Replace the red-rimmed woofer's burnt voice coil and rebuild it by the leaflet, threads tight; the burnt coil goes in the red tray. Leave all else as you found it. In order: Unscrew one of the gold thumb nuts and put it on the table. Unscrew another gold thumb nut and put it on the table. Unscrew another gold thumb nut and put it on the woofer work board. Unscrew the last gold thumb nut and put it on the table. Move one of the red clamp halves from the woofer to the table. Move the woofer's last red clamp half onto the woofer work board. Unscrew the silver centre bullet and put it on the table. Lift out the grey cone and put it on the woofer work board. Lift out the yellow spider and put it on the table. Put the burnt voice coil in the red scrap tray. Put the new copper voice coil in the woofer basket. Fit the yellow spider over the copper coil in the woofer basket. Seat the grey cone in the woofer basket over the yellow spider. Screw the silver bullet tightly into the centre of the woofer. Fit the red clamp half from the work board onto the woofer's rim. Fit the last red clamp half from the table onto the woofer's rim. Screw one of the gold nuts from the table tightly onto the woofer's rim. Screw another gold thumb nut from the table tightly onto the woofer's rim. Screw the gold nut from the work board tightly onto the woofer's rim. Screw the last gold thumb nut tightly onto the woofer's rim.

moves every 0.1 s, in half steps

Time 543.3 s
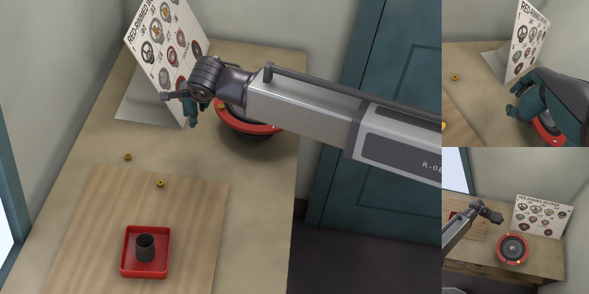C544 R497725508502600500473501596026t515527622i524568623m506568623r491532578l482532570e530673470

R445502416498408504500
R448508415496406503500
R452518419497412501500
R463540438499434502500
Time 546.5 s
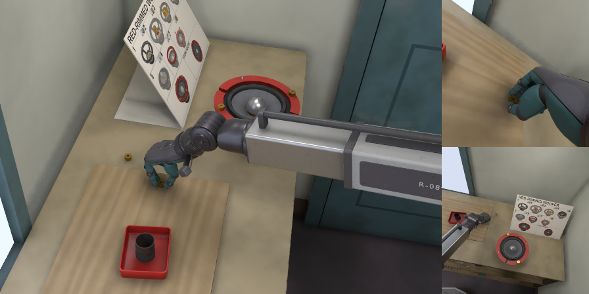C544 R483755484500600500409500541014t515533622i524561622m506562623r491532578l482532570e532699465

Rt501506498i499499500m500497499r500499497l501500499
Rt501506498r501499496l501499497
Rt500503499i500499500l502499496
Ri500498500m500497499r500499496
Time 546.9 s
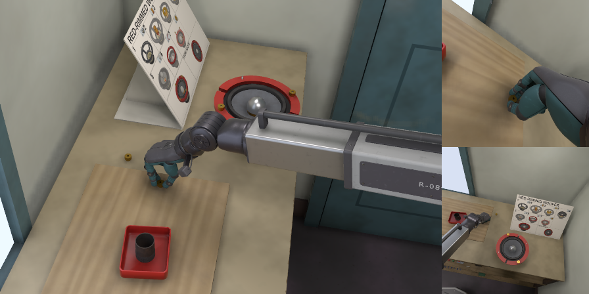C544 R483755484500600500409500541011t515535621i524561623m506561623r492531575l483531567e532699465

Rr500499496l501500498
Rt500503499m500497499r500499496l500500498
Rt500504499r500499496
Ri500498500l501501499
R499486502t500505499m500497499r500500497l501501499
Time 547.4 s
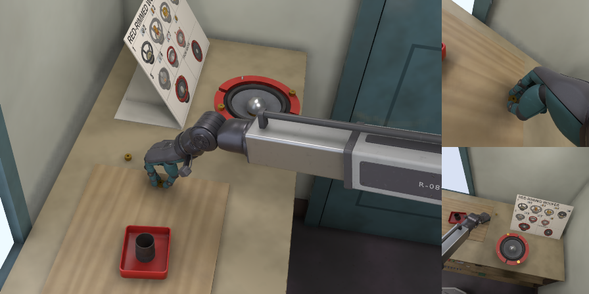C544 R483755484500600500409500541011t515534622i524561622m506561623r492530571l483531564e532699465

R499462502r500500497
R499438502r500500497l501500499
R500420500i499498500m500496499r500500497
R501410503t499506498i499497499
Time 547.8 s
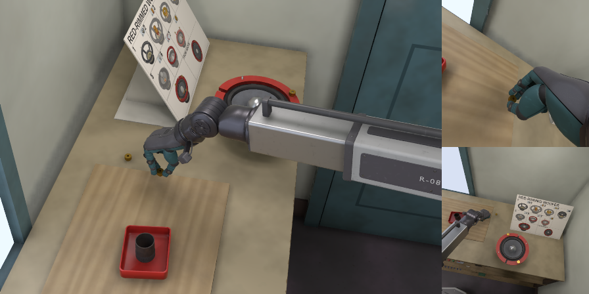C544 R483745484500600500409500541011t515535622i524560622m506560623r492530570l483531562e532688465

R502408505500498500500r500500497
R508422526500492500500t500507498m500496498l500500499
R520446561500484500500r499500496
R531470588498476499500l501500499
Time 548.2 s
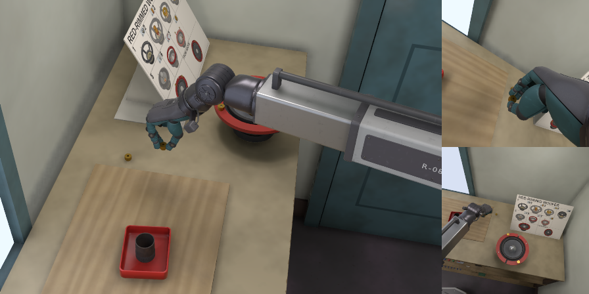C544 R485726490500600501406500535010t515535622i523560622m506560623r492530568l483531560e535674472

R541490604498472499500l501500499
R545500608500472500500
R549502606500472500500
R552502603498470499500
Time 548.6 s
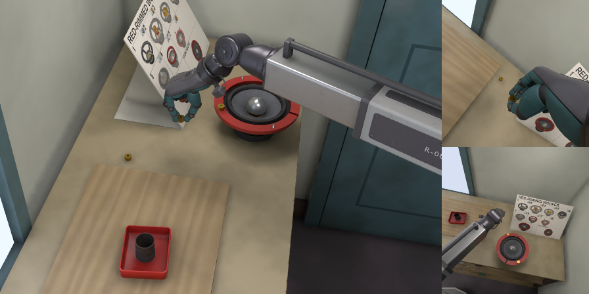C544 R494725510500600500401500517010t515535622i523560622m506560623r492529566l483531559e542673496

R558502606498470499500
R561500605500470500500
R564500602500470500500
R566502598500472500500
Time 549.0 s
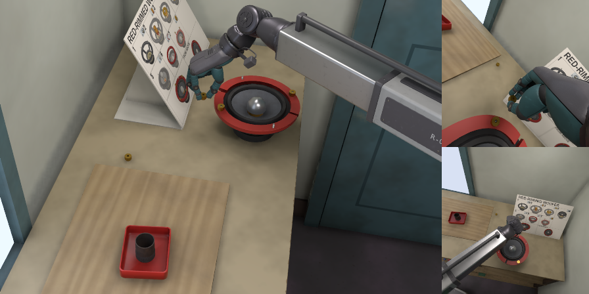C544 R509725536500600500400500491010t515535622i523560622m506560623r492529566l483531559e552673522

R569502596500472500500
R573502593500470500500
R576500592499470497500
R568500580499474497500
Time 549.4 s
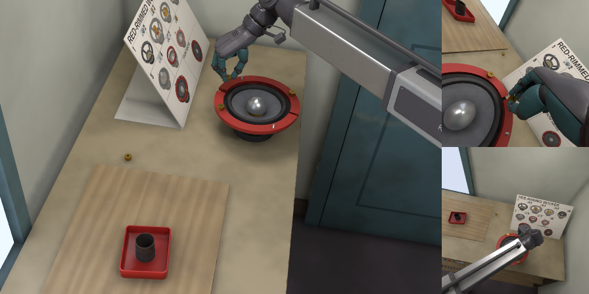C544 R525725556500600500405500469010t515535622i523560622m506560623r492529566l483531559e563674547

R555500565500480500500
R538502541500488500500
R516500517501494498500
hold
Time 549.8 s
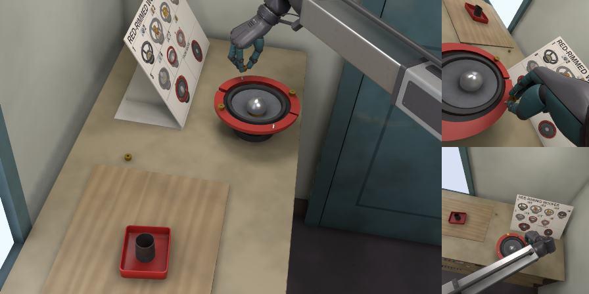C544 R534725566499600500409499459010t515535622i523560622m506560623r492529566l483531559e569674558

hold
hold
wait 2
R496500498
hold
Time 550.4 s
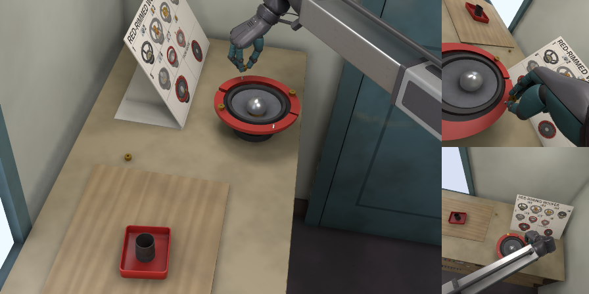C544 R533725566500600500409500459010t515535622i523560622m506560623r492529566l483531559e569674558

hold
hold
R498516499
R497532501
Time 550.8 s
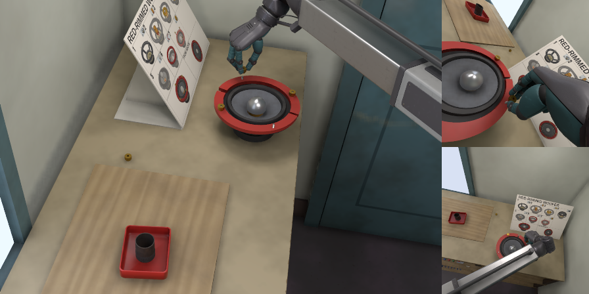C544 R533727566500600500409500459010t515535622i523560622m506560623r492529566l483531559e569675558

R497530501
R498522499
R498512499
hold
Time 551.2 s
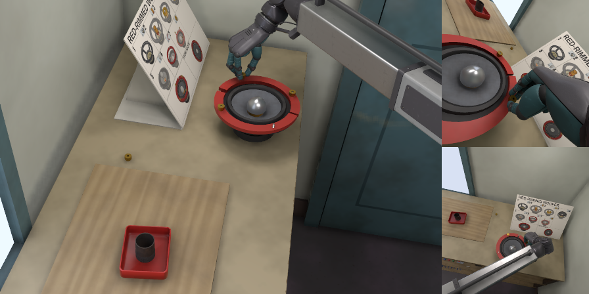C544 R533732566500600500409500459010t515535622i523560622m506560623r492529566l483531559e568679558

hold
R498504499t500509497i500496500m500495499
R498508499500508500500t501516494i499493499m499491497l501500501
R498506499500546500500t501522490i499490497m499489495r500500497l501500500
